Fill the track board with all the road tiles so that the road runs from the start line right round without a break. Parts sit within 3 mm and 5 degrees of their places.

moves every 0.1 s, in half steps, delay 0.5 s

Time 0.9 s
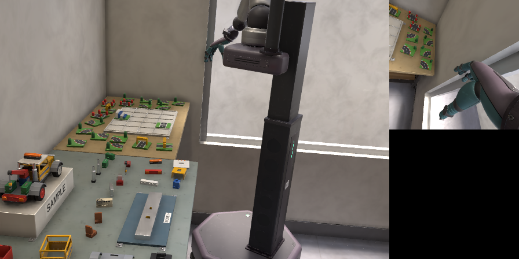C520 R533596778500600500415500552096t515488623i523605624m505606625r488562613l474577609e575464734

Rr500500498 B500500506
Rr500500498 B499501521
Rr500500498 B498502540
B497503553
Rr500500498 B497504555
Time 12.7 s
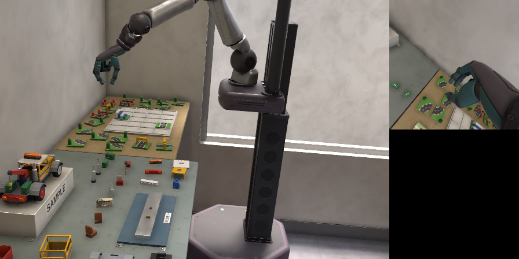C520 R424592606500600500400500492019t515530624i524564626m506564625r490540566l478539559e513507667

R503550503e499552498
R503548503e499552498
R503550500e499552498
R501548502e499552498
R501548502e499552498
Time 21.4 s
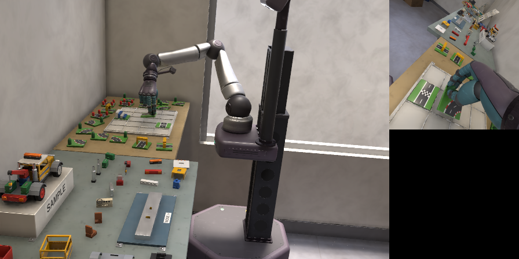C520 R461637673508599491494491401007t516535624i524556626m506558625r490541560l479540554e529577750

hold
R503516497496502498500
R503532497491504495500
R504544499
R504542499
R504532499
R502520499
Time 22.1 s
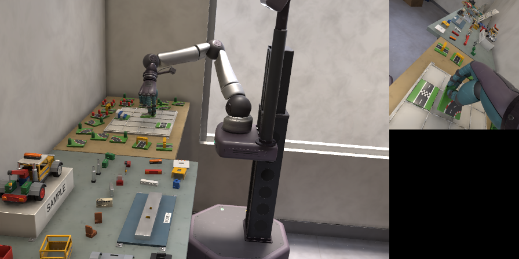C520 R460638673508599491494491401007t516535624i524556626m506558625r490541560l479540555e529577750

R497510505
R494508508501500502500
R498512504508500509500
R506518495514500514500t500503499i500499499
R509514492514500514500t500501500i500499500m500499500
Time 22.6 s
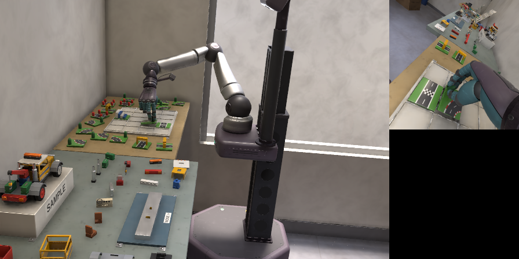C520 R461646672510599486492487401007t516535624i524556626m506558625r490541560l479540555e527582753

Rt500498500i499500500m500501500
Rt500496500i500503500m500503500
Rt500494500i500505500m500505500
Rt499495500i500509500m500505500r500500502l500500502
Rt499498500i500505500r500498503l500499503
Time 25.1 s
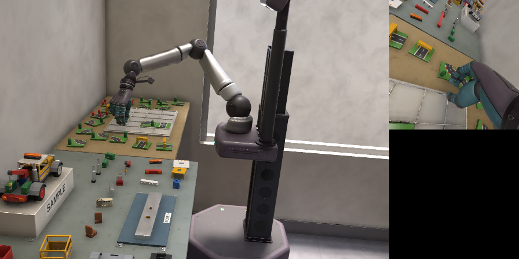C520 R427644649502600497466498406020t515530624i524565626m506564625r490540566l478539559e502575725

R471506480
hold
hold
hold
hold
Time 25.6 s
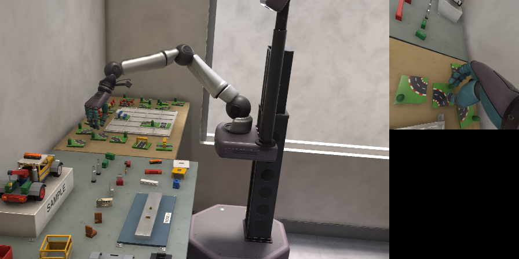C520 R407644633501600499451500413020t515530624i524565626m506564625r490540566l478539559e489581708

hold
hold
R503498503
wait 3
R503512503
R503526503
R503534503
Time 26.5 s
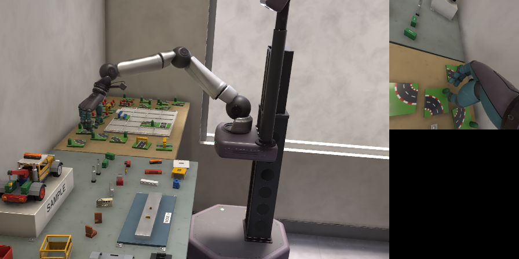C520 R404645632500600500449500414020t515530624i524565626m506564625r490540566l478539559e488582706

R503532503t500504501i500494500m500495500
R504522502
R501514502t500504500i500493499m500495500
Ri499498499m500499499
Rt500506498i499496499m500497499r500501499l500500499
Rt500506498r500500497l501500497
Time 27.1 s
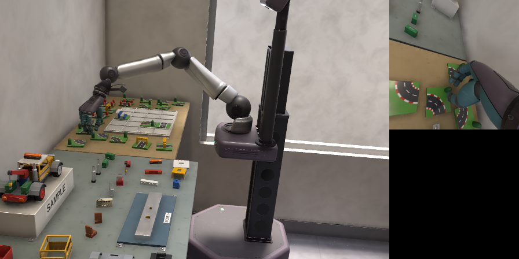C520 R404649632500600500449500414020t515530624i524564626m506564625r490540566l478539559e488583707

Rt500504499m500498500
Rr500500497
R504496502l500501498
R504480502
R504460505r499501499
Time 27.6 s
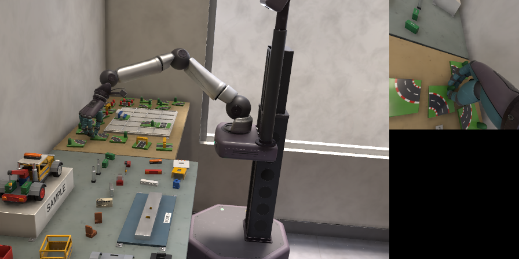C520 R404652632500600500449500414008t515535624i524557625m506559625r490540565l478539559e487584707

R508434516
R518420534498502501500
R534428565497502503500t501504499m500498499r500501499
R549446592495502504500t501505499l500500499
R558470613495502504500e575464593
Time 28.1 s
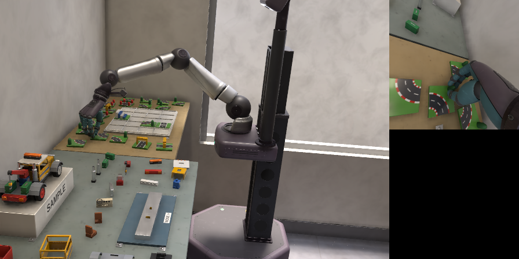C520 R404651632500600500449500414008t515535624i524557625m506558625r490540561l479540555e488583707

R562486620495502504500r500500499
R564496624495502504500i500497499m500498499
R564498624495502504500
R566498622495502504500
R565498621495502504500
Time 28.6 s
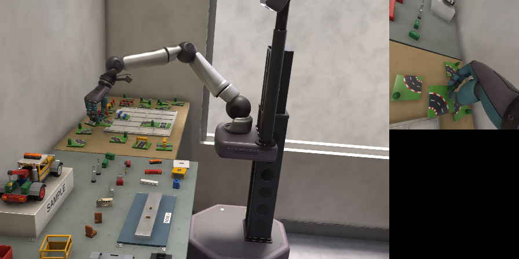C520 R410637644498600498448497415007t515535624i524557625m506558625r490541560l478541555e500574718

R563500619495502504500
R558500613497500505500
R547500591497500503500
R534500565498500501500
R518498534
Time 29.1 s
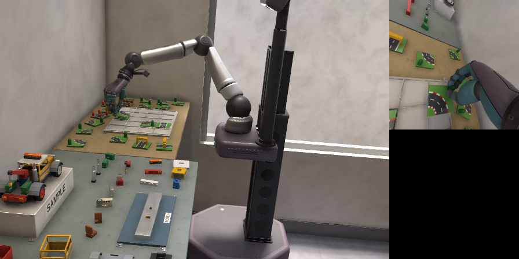C520 R424636670494600495447492416007t515535624i524556625m506558625r490541560l478540554e519570736

R509498514
R504498502500500500500
hold
hold
hold
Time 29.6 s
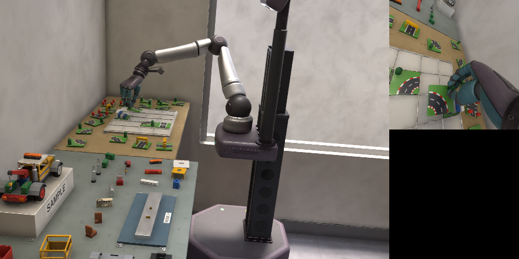C520 R434636691491599492446489416007t515535624i524556625m506558625r490541560l478540554e534571746

hold
R502500499
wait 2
R500520497498496501500
R500538497494492502500
R497552497e479542531
R499548498
R502536499
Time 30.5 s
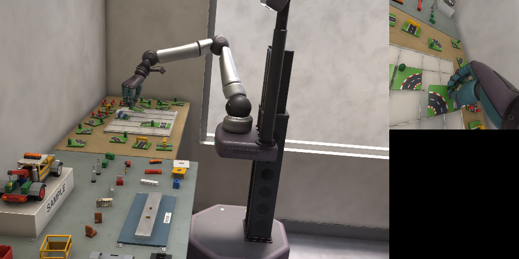C520 R435636691491599492446489416007t515535624i524556625m506558625r490541560l478540554e534571746

R503522500
R508512504
R511508507502498499500
R504512502509498492500
R496518495514500486500t500503499i499498499
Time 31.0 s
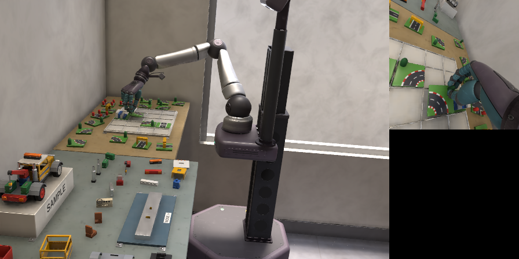C520 R434645691491599489449486415007t515535624i524556625m506558625r490541560l478540554e531577751

R494514492514500486500t500501500i500499500m500499500
Rt500498500i500501500m500501500
Rt500496500i500503500m500503500
Rt500494500i500505500m500505500
Rt500496500
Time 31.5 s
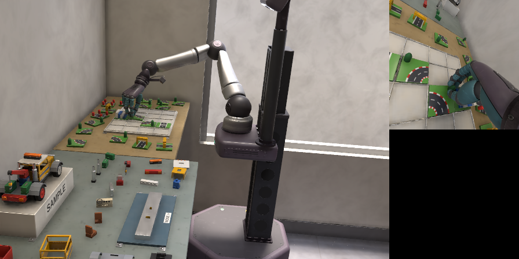C520 R435648692493599492450489414007t515536624i524556625m506559625r490541560l478540554e529576749

Ri500505500m500502500r500500502l500500502
Rr500499504l500499504
R502496499r500499505
R502480499r500499503l501499503
R500462497r500500502
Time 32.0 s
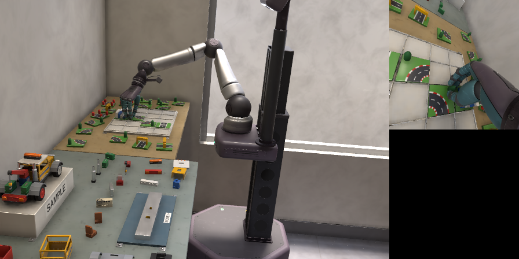C520 R435650691498600496449496414016t515531624i524560625m506563625r490541560l478540554e526575747

R493446485500502500500
R483446467500506500500r500500501l500500501
R463460434502512499500
R447480409502516499500
R436494389502518499500
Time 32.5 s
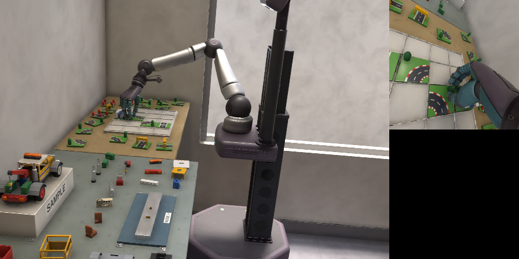C520 R434648691498600496449496414019t515530624i524564625m506564625r490540565l478539559e527574746

R432498382500520500500
R431498377501520502500
R431498377501522502500
R431498377503520500500
R431498377501522502500
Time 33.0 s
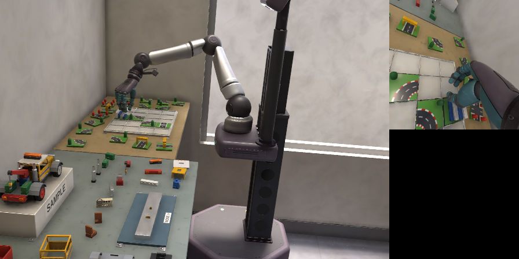C520 R427640679499600497443497418019t515530624i524564625m506564625r490540566l478539560e519569736

R429498377501520502500
R430498379501522502500e433530395
R430500379500522500500e434542391
R431500380500522500500
R431508383500520500500
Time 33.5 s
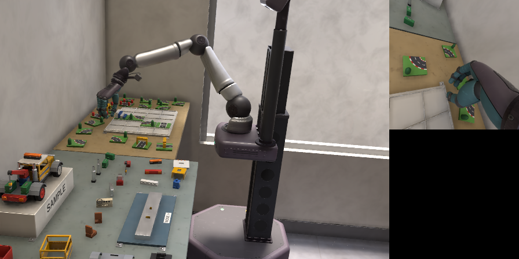C520 R412640653500600498431499427019t515530624i524564625m506564625r490540566l478539560e503569715

R435514388503518500500
R448526410503516500500
R465532436501512502500
R481524469
R491512489
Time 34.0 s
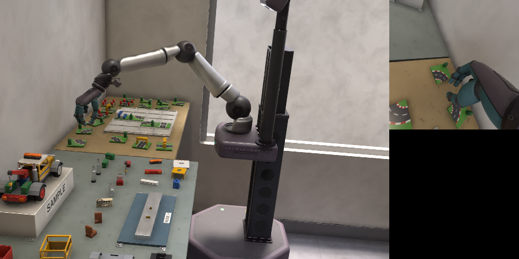C520 R396640626500600499421499439019t515530624i524564625m506564625r490540566l478539560e489578690

R499502498
hold
hold
hold
hold
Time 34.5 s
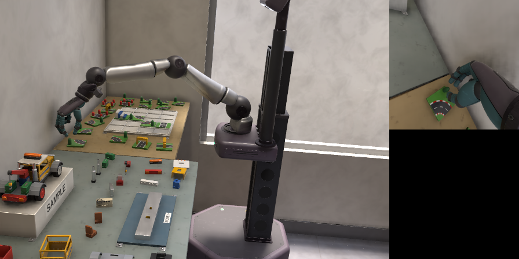C520 R387645610500600500415500447019t515530624i524564625m506564625r490540566l478539560e483588675

R502496506
hold
hold
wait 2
R501512502
R503526500
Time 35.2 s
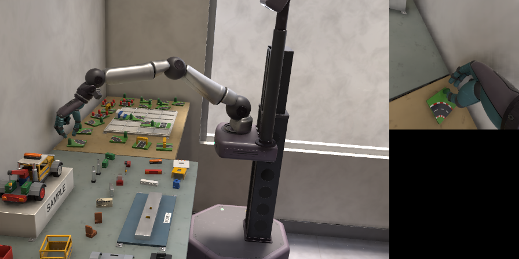C520 R386645610500600500415500447019t515530624i524564625m506564625r490540566l478539560e483588675

R504534502
R504530502t500505500i500496500m500495500
R503522503
R501514502i500495500m500495500
R501506502t500504500i499495500m500496500
Rt500502499i499499499m500499499
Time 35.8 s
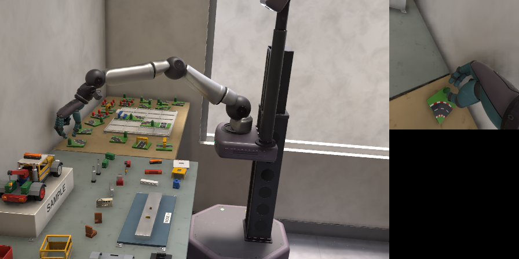C520 R386648611500600500415500447019t515530624i524564625m506564625r490540566l478539560e483589676

Rt500504498i499500499m500499499r500501498l501500498
Rt500503499r500500497
Rt500504499i500498500m500498499l501500497
R501494502t500503500r500500497
R504478505l500501498
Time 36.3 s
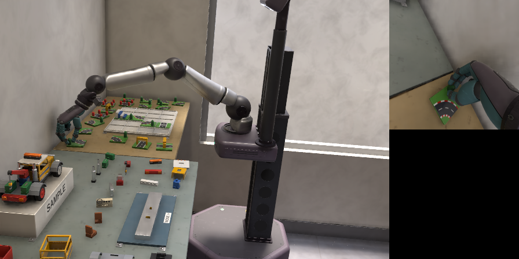C520 R386652611500600500415500447009t515535625i524558625m507558625r490540566l478539560e482589676

R509458511r500501498
R523436533498502501500
R536424559497504503500
R551434585495506504500
R561454601495506504500
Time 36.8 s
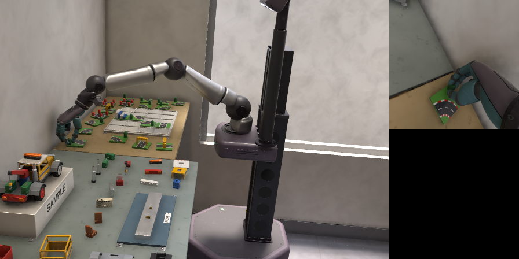C520 R386652611500600500415500447008t515535624i524559625m507558625r490540562l479539556e483589676

R567478608495506504500e570424593
R568490610495506504500t500505499m499497500l500500499
R568496610494506505500r500501499
R568498610494506505500t500505498
R567500608495506504500t500505498i500497499m500497499l500500499
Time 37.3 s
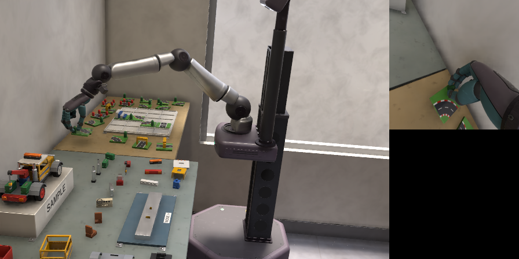C520 R393639621498600498414497449008t515535624i524558625m507558625r490541561l479540555e492574687

R562500602495506504500r500500499
R551500583
R536498559497502503500
R521498532
hold
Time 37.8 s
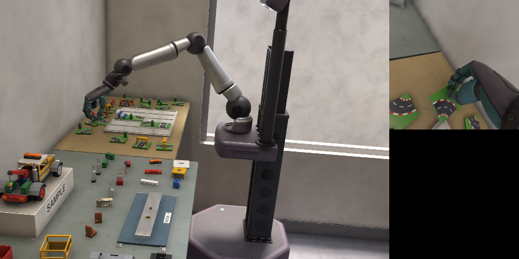C520 R407637644493600494412491453007t515536624i524559625m506558625r490542560l478540555e509561705

hold
hold
hold
hold
hold
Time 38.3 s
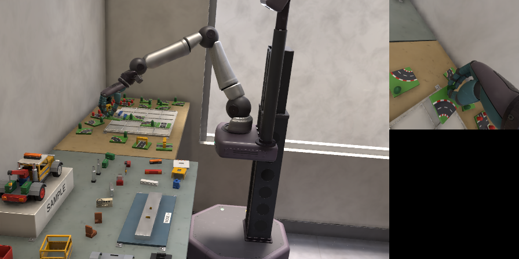C520 R416637659491599492411488455007t515536624i524558625m506558625r490542559l478540554e519557712

R503500500
hold
hold
R501498502
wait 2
R502516499502496509500
R503532497503492516500
R503544497
R502542499502496509500t499505499i499498500m500496498
R500532500
R503520500
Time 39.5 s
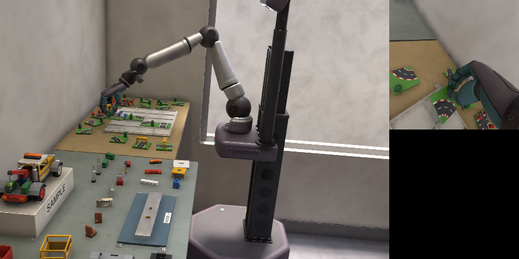C520 R416638659491599492411489455007t515536624i524558625m506558625r490542559l478540554e518557712

R508510506
R509506508502500499500
R504512505508500491500
R496518495513500484500t500504499i500499499m500497499
R495516494513500484500t500501500i500499500m500499500
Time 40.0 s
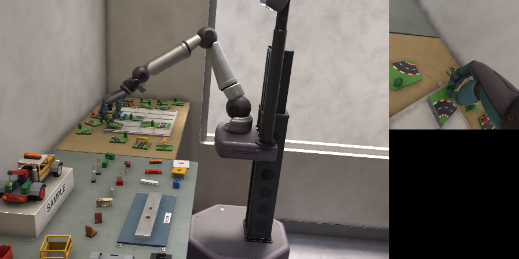C520 R415646658484599493414483452007t515535624i524558625m506557625r490542559l478540554e516559712

Rt500498500i500501500m500501500
Rt500496500i500503500m500503499
Rt500494500i500505500m500505500
Ri500505500m500506500r500500502l500500502
Rm500504500r500500503l501498503
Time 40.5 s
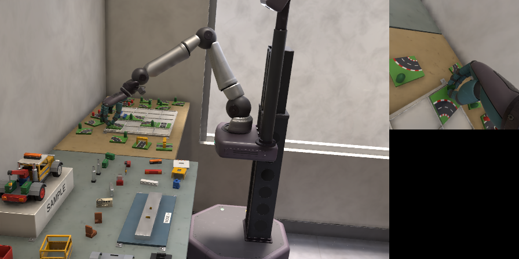C520 R416649658490599498413490451007t515536624i524559625m506558626r490542559l478540554e514559709

Ri500501500m500501500r499500503
R501494502l501499503
R501478502r500500502
R501462502r500500502
R493452501500506503500r500500502l500500501
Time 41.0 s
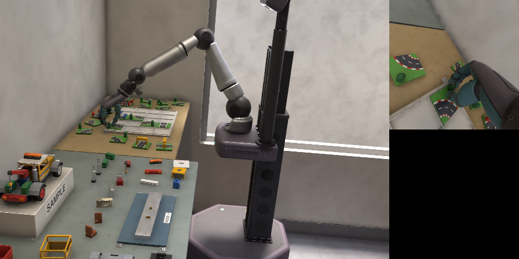C520 R416650658493600500413494451019t515530624i524564626m506564625r490542560l478540555e513559708

R482456500498512504500
R461470497498524507500r500499501l500501501
R445486497496536508500
R434496496496544511500r500499501
R428498495495546512500
